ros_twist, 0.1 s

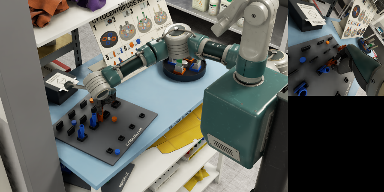R 577 76 69, 1 1 -100, 59 -81 -1, 4, tips 15 32 124, 16 58 125, 6 44 73, -10 40 64, -21 39 58. Base. Camera -343 834 1113, 52 -56 -64, -74 -68 0

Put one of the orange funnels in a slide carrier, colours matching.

twist: {linear: {x: -0.003, y: -0.001, z: 0.048}, angular: {x: 0.00, y: 0.00, z: 0.00}}
gripper: {position: 0.000}
thumb: {thumb_x: 0.001, thumb_y: 0.011, thumb_z: -0.001}
index: {index_x: 0.000, index_y: 0.000, index_z: 0.000}
middle: {middle_x: 0.000, middle_y: 0.002, middle_z: -0.017}
ring: {ring_x: 0.001, ring_y: -0.001, ring_z: -0.018}
little: {little_x: 0.002, little_y: 0.005, little_z: -0.011}
cmd_vel: {linear: {x: 0.000, y: 0.000}, angular: {z: 0.00}}
